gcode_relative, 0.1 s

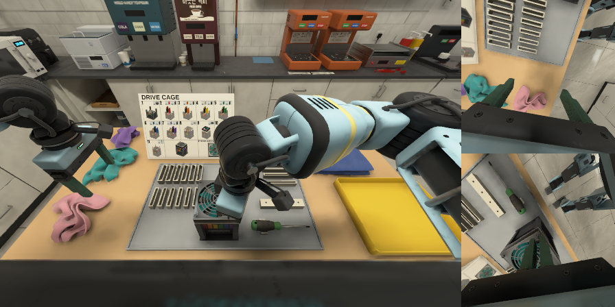R 287 -14 216, 0 0 -100, -94 34 0, 8. L 366 347 245, 0 1 -100, -100 1 0, 93. Base. Head 0 46. Camera 117 0 586, 69 0 -72, 0 -100 0

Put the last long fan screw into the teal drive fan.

T1 G91 G1 X1.0 Y0.1 Z-3.6 A0.0 B0.0 C3.1 S0.0
